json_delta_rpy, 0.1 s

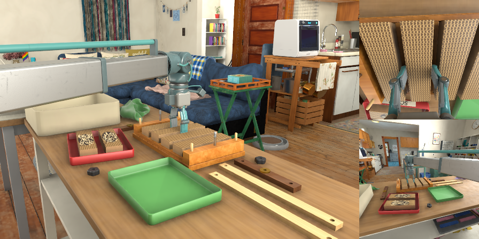R 904 364 853, 0 0 -100, 0 -100 0, 51. Camera 332 -503 1179, 53 80 -27, 83 -55 0

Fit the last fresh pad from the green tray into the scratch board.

{"arm": {"grip": 0.50}}
